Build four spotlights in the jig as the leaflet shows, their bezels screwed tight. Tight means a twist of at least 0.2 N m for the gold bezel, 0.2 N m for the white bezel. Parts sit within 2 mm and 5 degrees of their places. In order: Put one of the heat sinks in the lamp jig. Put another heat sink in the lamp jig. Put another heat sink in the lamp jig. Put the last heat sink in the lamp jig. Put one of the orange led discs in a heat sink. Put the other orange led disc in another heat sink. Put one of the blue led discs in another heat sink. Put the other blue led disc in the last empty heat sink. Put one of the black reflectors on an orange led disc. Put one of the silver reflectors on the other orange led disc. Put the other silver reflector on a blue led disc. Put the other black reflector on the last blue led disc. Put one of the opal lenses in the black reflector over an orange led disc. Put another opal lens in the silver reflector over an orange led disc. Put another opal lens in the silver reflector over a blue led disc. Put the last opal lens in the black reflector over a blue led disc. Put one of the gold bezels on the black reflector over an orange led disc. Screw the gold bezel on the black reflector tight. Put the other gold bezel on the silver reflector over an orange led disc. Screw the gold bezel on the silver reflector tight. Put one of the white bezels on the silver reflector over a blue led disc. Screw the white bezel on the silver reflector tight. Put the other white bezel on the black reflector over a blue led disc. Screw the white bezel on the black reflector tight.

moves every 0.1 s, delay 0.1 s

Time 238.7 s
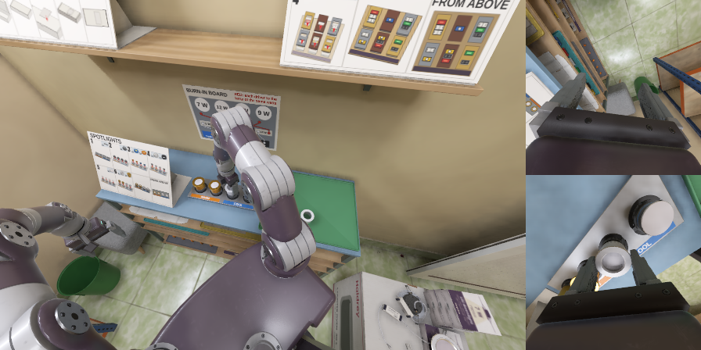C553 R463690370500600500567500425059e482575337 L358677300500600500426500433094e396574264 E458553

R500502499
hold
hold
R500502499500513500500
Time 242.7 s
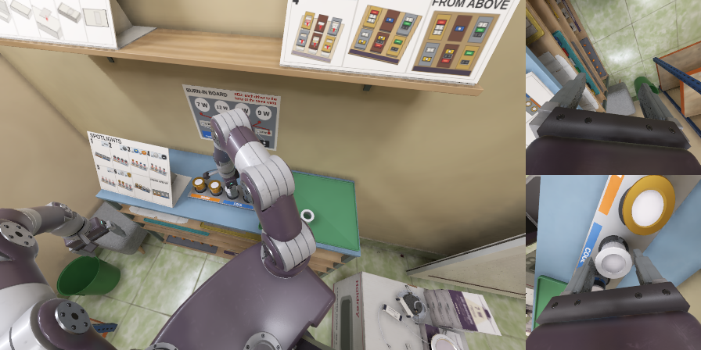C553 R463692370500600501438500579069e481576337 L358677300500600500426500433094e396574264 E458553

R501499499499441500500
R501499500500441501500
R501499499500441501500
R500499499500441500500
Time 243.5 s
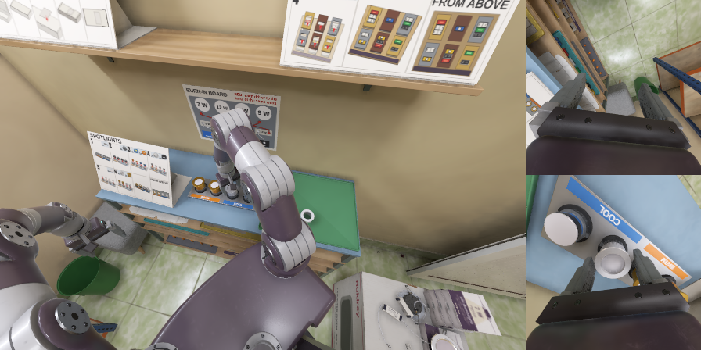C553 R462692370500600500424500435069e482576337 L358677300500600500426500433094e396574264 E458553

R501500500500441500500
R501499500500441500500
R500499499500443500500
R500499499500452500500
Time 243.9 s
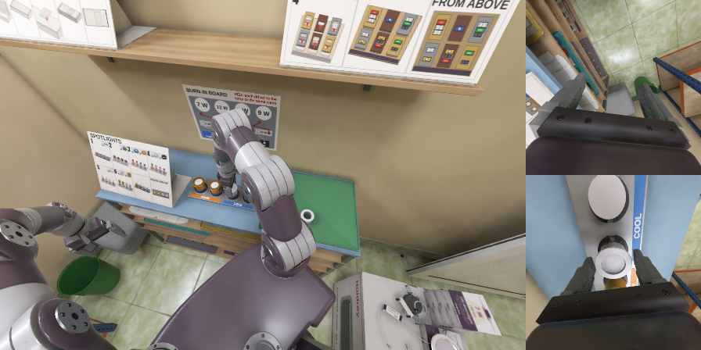C553 R463692370500600500500500400069e482576337 L358677300500600500426500433094e396574264 E458553

R501499499500463500482
R501499499500480500500
R501499499500493500500
hold
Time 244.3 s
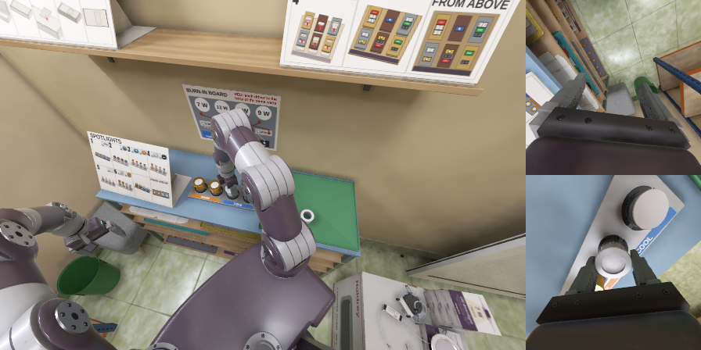C553 R463692370500600500551500414059e481576337 L358677300500600500426500433094e396574264 E458553

R500499499500500501492
hold
hold
R501500499500513500500
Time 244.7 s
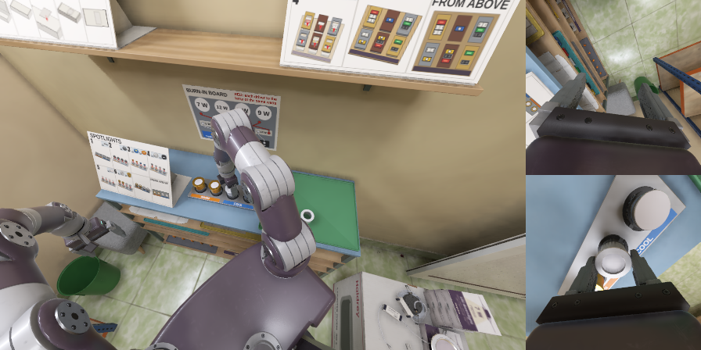C553 R463692370500600500552500415059e482576337 L358677300500600500426500433094e396574264 E458553

R501500499500528500500
R500500499501543500500
R500500499500553499500
R500500499500558500500
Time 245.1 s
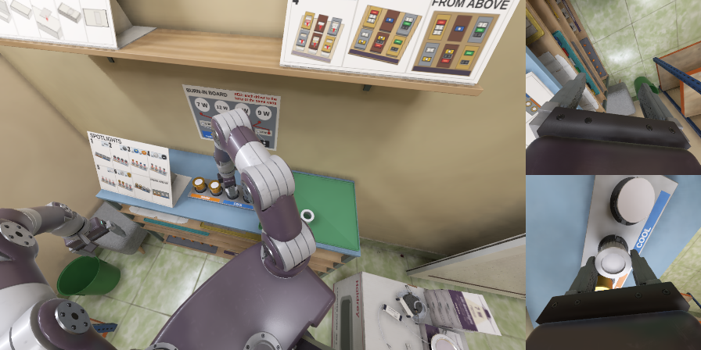C553 R463692370500600501509501400059e481576337 L358677300500600500426500433094e396574264 E458553

R501500499500559500500
R501500499500559500500
R501500499500559500500
R500500499500559500500
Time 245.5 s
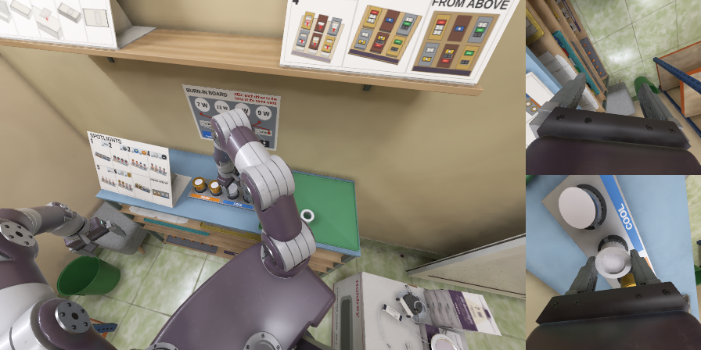C553 R463692370500600501439500421059e482576337 L358677300500600500426500433094e396575264 E458553

R500500499500559500500
R500500499500559500500
R500500499500559500500
R500500498500559500500
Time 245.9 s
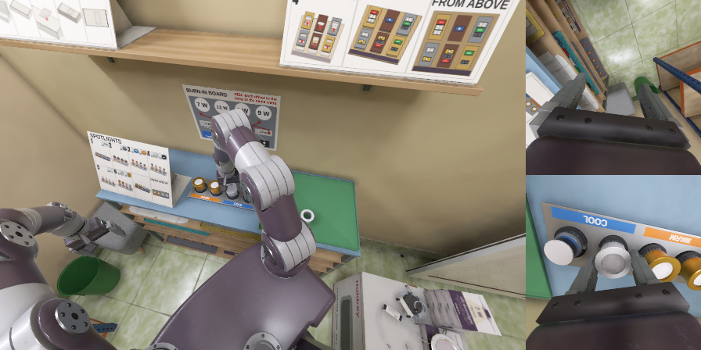C553 R462692370500600501400500495059e481576337 L358677300500600500426500433094e396574264 E458553

R501500498500560500500
R501500499500560500500
R501501499500559500500
R501500498500559500500
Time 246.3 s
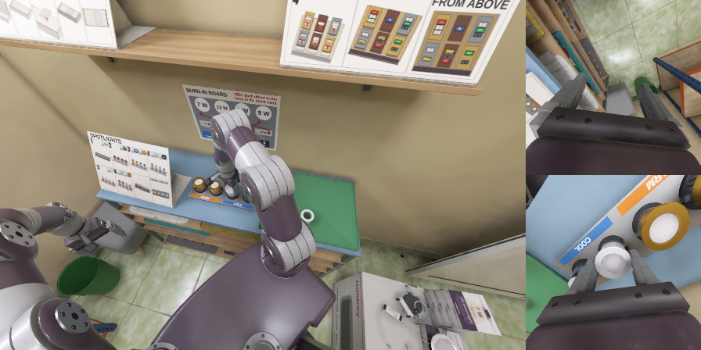C553 R463692370500600500432500573059e482576337 L358677300500600500426500433094e396574264 E458553

R500500498500559500500
R500500498500559500500
R500500498500557500500
R500500498499548500500
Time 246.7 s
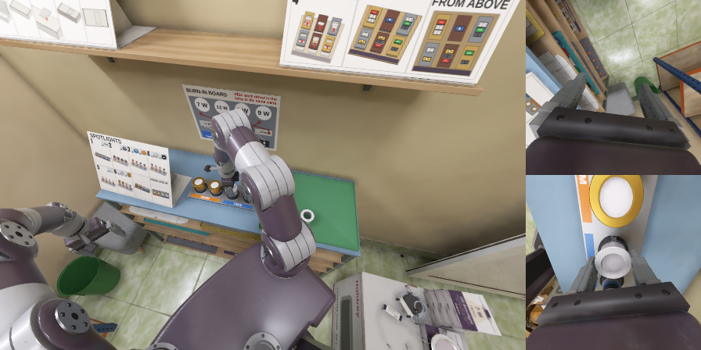C553 R463692370500600501521499598059e481576337 L358677300500600500426500433094e396574264 E458553

R500500499499536500514
R500500498500521500510
hold
hold
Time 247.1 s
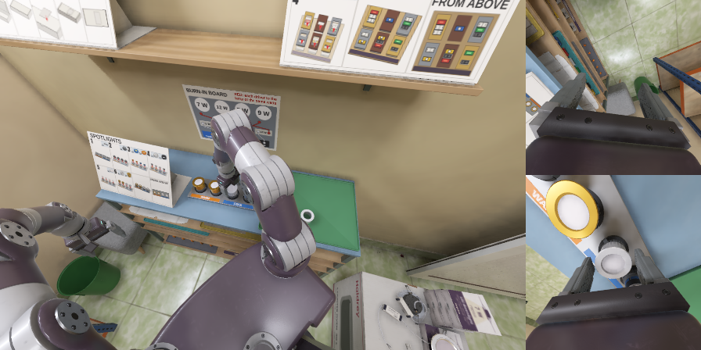C553 R463692370500600501561499579069e481576337 L358677300500600500426500433094e396574264 E458553

R501499500500497500500
R501499500500487500500
R501499499500473500500
R500499499500458500500
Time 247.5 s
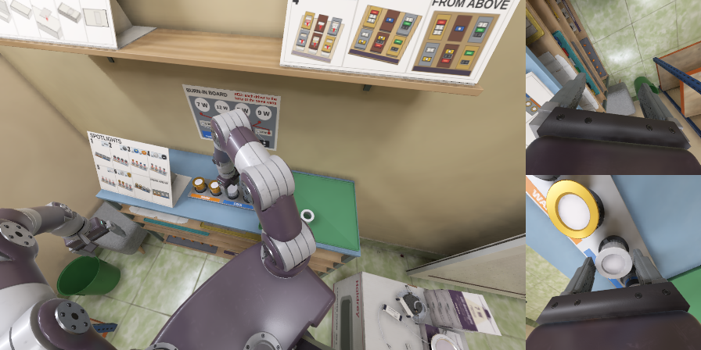C553 R463692370500600501555499583069e481576337 L358677300500600500426500433094e396574264 E458553

R500499499499447500500
R501499499499442500500
R501499500500441501500
R500499500500441501500
